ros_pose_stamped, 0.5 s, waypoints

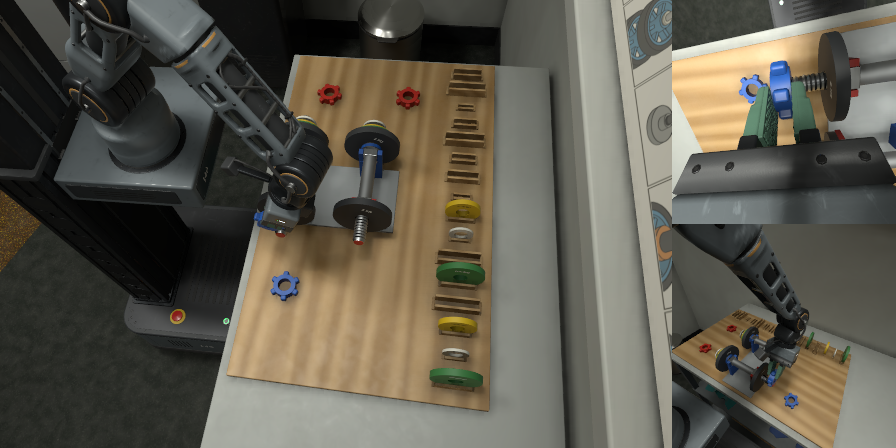R 351 -159 176, -41 2 -91, 3 100 0, 18. Base. Camera 575 -585 1006, -12 45 -89, 99 12 -7
pose: {position: {x: 0.3513, y: -0.1586, z: 0.1762}, orientation: {x: -0.016, y: -0.978, z: -0.006, w: 0.208}}
gripper: {position: 0.0179}
base: {forward: 0.0000, left: 0.0000, turn_left: 0.000}

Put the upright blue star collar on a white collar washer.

pose: {position: {x: 0.3882, y: -0.0436, z: 0.2362}, orientation: {x: -0.012, y: -0.950, z: -0.006, w: 0.311}}
gripper: {position: 0.0000}
